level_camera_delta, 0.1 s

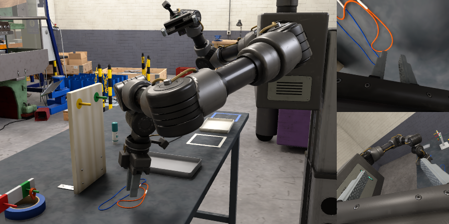R 40 32 1389, -1 10 -99, -92 39 5, 110. L -104 465 949, -15 99 4, 37 9 -93, 26. Camera 529, 0 25 97, 100 0 0

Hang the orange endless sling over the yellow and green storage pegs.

R500500500 L508516508497493487500
